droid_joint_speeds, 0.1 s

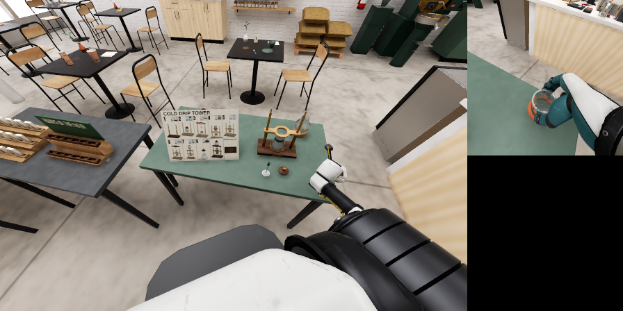R joints -18 45 83 -2 -65 136, 297 -643 78, 40 -16 -90, -39 -92 0, 50, tips 15 14 124, 24 78 126, 7 79 126, -10 40 65, -22 39 58. Torso joints 426. Base. Camera 62 -32 781, 57 -21 -79, -34 -94 0

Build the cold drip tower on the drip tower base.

[-0.22, 0.30, 0.37, 0.25, -0.21, 0.14, 0.65, -0.003, 0.015, 0.001, 0.001, -0.025, -0.004, -0.001, -0.024, -0.005, 0.000, 0.000, -0.013, 0.010, 0.000, -0.013, 0.000, 0.000, 0.000, 0.00]
